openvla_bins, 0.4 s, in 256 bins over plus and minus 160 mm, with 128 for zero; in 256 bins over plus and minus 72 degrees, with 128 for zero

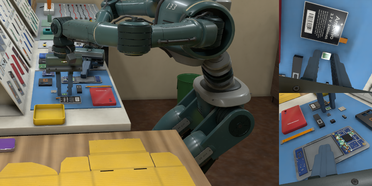R -199 -67 1522, -11 71 -69, -99 -9 7, 0. L -240 -5 1363, -5 94 35, -98 2 -19, 22. Base. Camera 487, 5 -94 -34

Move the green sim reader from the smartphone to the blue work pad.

128 128 128 128 128 128 0 128 119 125 128 129 128 52 128 128 128
